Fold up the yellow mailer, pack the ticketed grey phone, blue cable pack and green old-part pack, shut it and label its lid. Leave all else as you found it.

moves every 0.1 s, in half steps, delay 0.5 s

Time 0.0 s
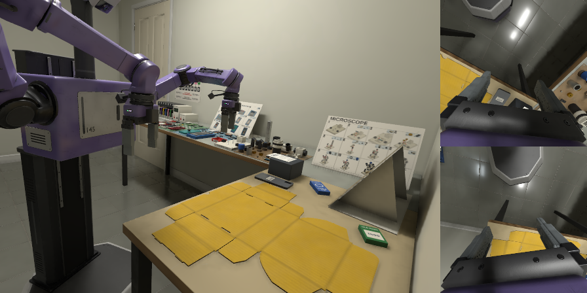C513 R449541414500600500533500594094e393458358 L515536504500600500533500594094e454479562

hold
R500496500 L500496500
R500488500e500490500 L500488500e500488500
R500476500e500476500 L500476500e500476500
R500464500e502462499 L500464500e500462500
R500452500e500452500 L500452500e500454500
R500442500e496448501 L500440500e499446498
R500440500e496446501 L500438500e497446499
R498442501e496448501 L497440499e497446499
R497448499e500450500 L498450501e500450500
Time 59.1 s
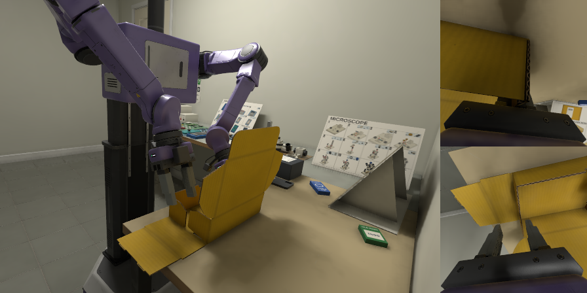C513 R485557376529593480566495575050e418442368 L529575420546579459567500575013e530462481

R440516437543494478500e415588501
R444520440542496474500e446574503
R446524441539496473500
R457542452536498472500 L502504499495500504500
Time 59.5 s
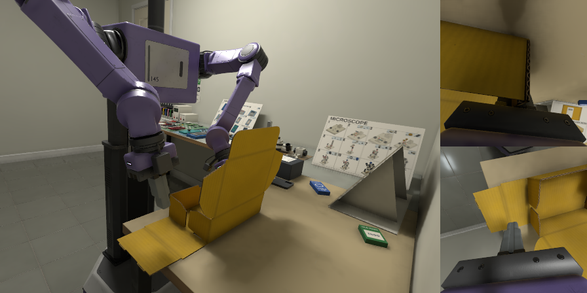C513 R478557366524597504565481573000e402447365 L529575420546579459567500575013e530462481

R473560467531498474500 L503504501490500508500
R490566485523500481500 L505504502482500515500
R502554499514500486500 L506504504477500519500e551526558
R513532512 L507504506477500519500
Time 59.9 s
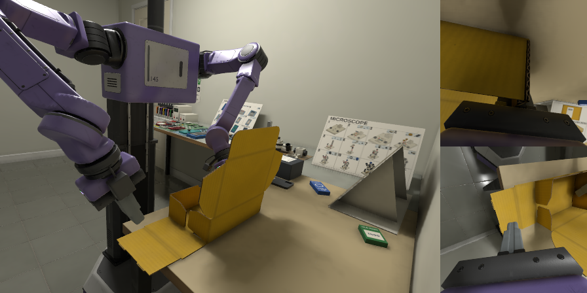C513 R466559354533588533559453566000e386462364 L529575420546579459567500575013e530462481

R522516524 L506504504484500514500e541534553
R535502536 L504504505
R542500544
R539500541 L501504502503500497500
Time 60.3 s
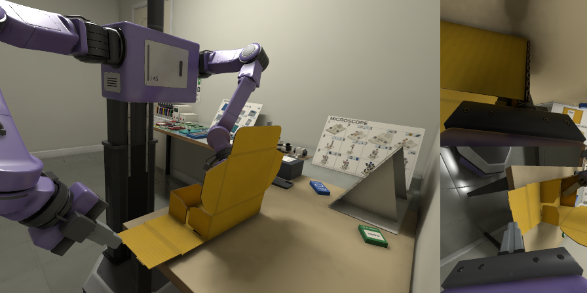C513 R460568347545574550549433555000e390472363 L529575420542579456567506574013e533462483

R529500532 L500504500509500490500
R515500518 L499506498517500483500
R507498508 L497506497522500479500
R513488512 L497506497521500482500
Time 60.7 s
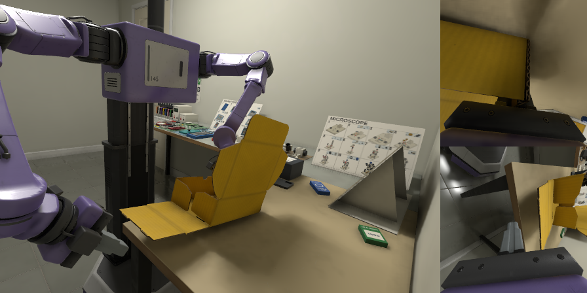C513 R463572350547571552547430553000e393475363 L530575421535577447565520573013e540466492

R521474522502500499525 L497506499514500486500
R534456534
R539448543500500500535 L500504500
R550450554
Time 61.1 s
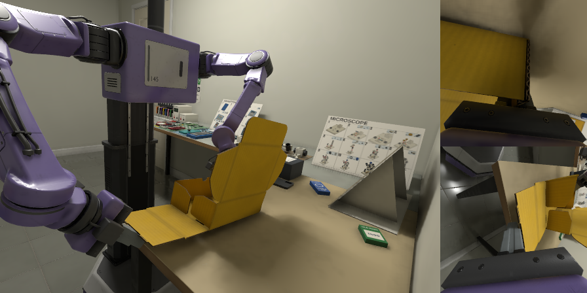C513 R468572356547571552547430553000e394474363 L530575421538578451566514574013e538465489

R556462558500500500515
R557476562499500503500
R557488562497500503500
R557498562494500507500e545484496
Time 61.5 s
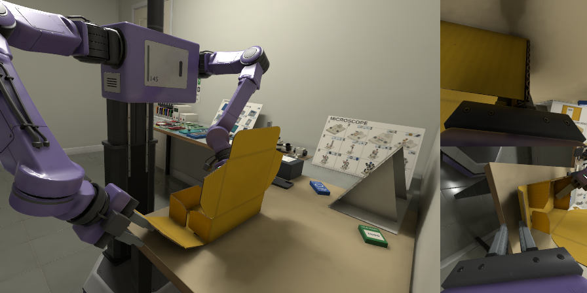C513 R471569359547571552547429553024e393472362 L529575420546579459566500575013e533464483

R556506560489500510500e554482497
R547512553483500517500e573464501 L499504498500500500500
R539516543474500522478e590446507
R527522526468502523500e604432517
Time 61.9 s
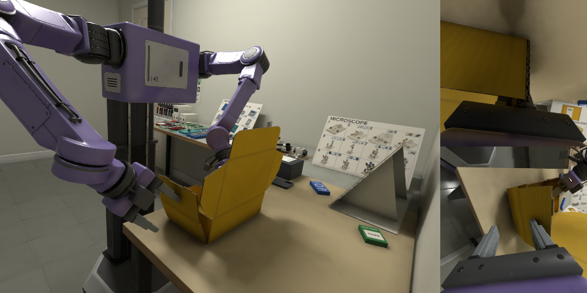C513 R480561369547571552548430553065e394467362 L529575420546579459566500575013e533464483

R517526511462504523500e608424528 L500504500
R506528498458506520500
R502526495457508516491
R502528493455508512500
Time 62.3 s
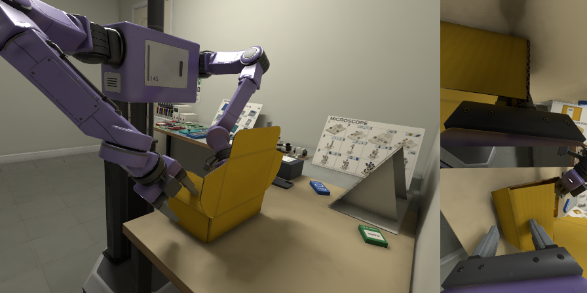C513 R489562379543577548552436557065e403464362 L529575420545579458567501574013e533464484

R504530494454508508500
R504536492455506504500
R501532491455506500494
R498528490455506493500
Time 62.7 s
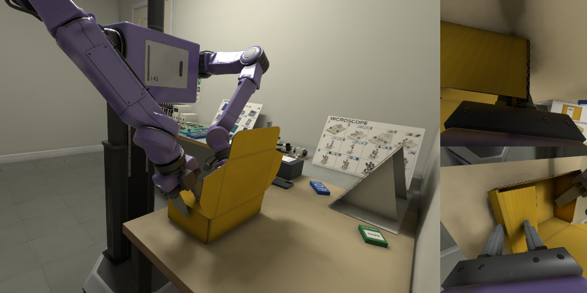C513 R492565383533590530560456567043e421451366 L529575420546579459567500574013e533464483

R502526493456504491500
R504518494467502493497e570528602
R500510496e518514525 L499504498
Re485502465
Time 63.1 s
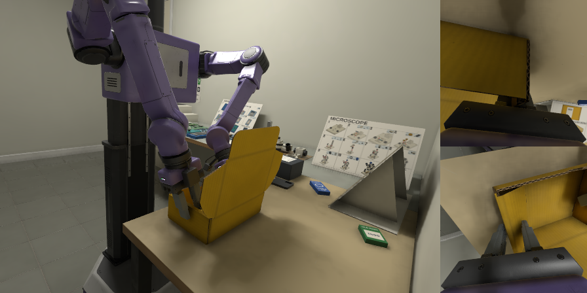C513 R492569382529596503565478573034e446439383 L529575420546579459567500575013e533464483

R499506498e475498450
Re472500446
Re470502447
R502506499495500498500e478508457
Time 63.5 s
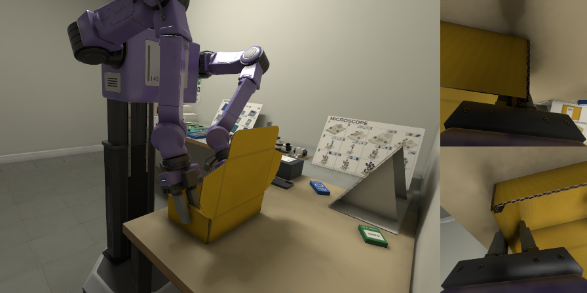C513 R492573380533592479566493575027e466441409 L529575420546579459567500575013e533464483

R503512497485502493500e501520487
R503516497476502487500e522532513
R502518499476502487500
R503514501484500491500
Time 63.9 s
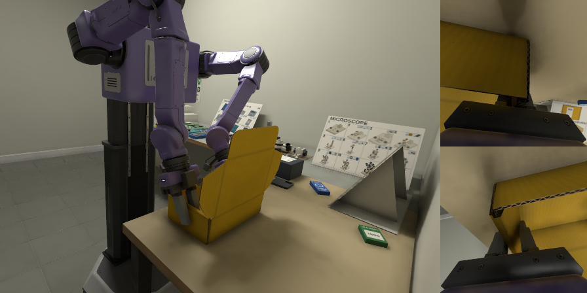C513 R492573380534591477567495574026e463441402 L529575420546579459567500575013e533464483

R500512500492500496500
R499512498497500499500
R497510499
R497508497501500502495
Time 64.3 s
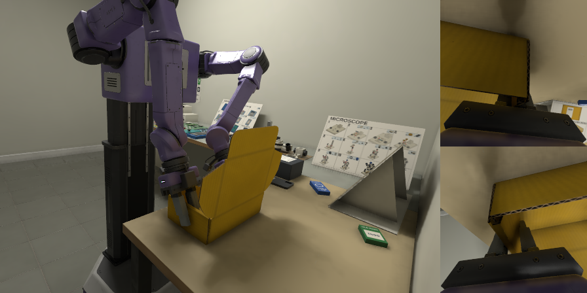C513 R493575380537588470567498574027e461443398 L529575420546579459567500575013e533464483

R496504495
R495500493499500503490
R493496494499500503490
R496492495499500503490
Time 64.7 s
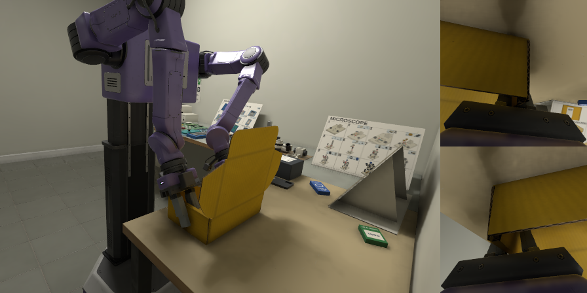C513 R493575380541584464567500574028e464446400 L529575420546579459567500575012e533464483

R499492496499502503491
R499494498499500503492 L502504499499500498500
R502496499498500501493
R502496499500500500493
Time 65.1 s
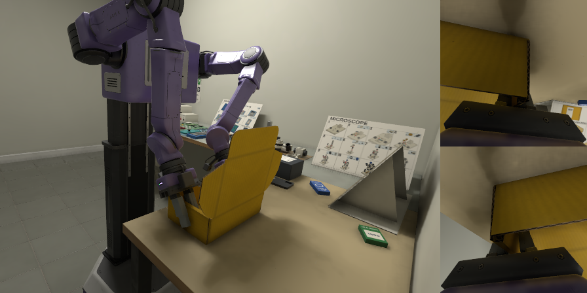C513 R492575379541584464567499574021e463445399 L529575420546579459567500575012e533464483

R502498499502500499494
hold
hold
hold
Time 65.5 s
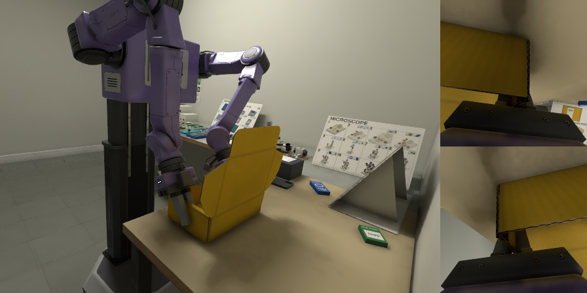C513 R492574378541584464567500574013e463444400 L529575420545579459567501574012e533464484

hold
R500510500498502494507
R501520502495502491500
R501526502491500488500
R501524502490500489507
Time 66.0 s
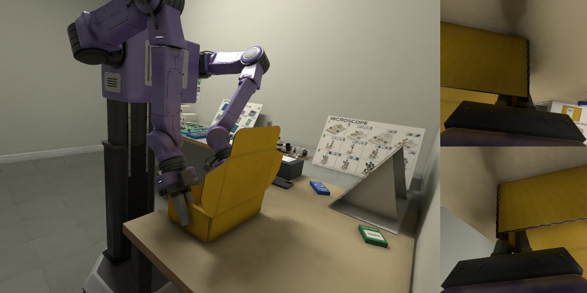C513 R492574378540584463567501575013e463444401 L529575420545579459567501575012e533464484

R499526503
hold
hold
hold
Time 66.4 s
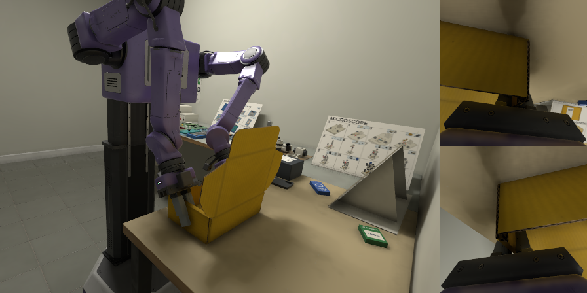C513 R492575378542583462567500574014e463446400 L529575420546579459567500575012e533464483

hold
R499520503497500497518
hold
hold
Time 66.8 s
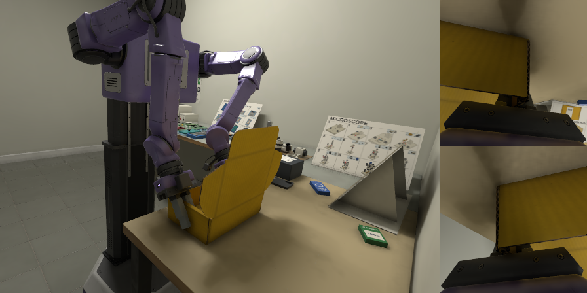C513 R492576378545580460567500574014e464448400 L529575420546579459566500575012e533464483

hold
hold
R497516499489500500500
R494516496483500506500e520522525
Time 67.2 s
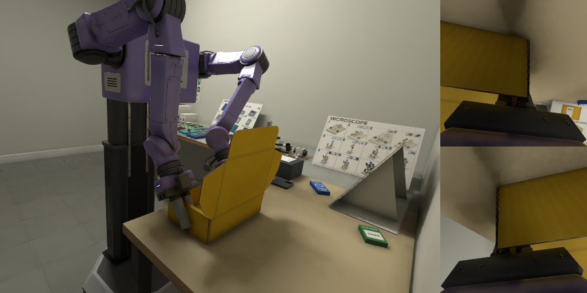C513 R492576378545580460567500574015e464448400 L529575420546579459566500575012e533464483

R493516494480500510500e524526531
R494516496479500508500e519522523
R495516498484500504500e518524519
R497516499
